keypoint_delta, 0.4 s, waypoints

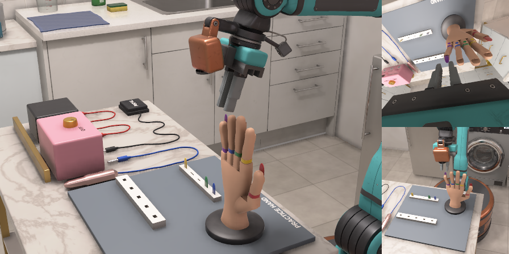R 67 403 1033, -28 95 -14, 45 0 -89, 17. Camera 674, 0 40 92, 100 1 0

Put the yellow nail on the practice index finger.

R449587619498500506503500495
